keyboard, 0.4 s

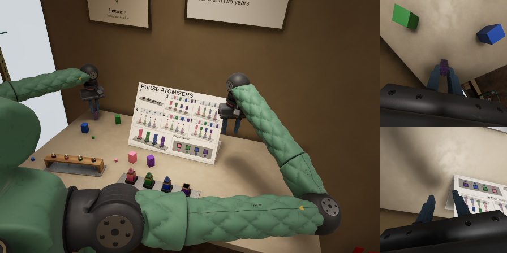R 203 606 915, 0 100 0, -99 0 -16, 40. L -461 727 1232, 0 100 0, -85 0 -52, 18. Base. Camera 1638, 3 54 84, 100 -6 0

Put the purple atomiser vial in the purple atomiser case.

L> d22 r59 s23 e2 x9
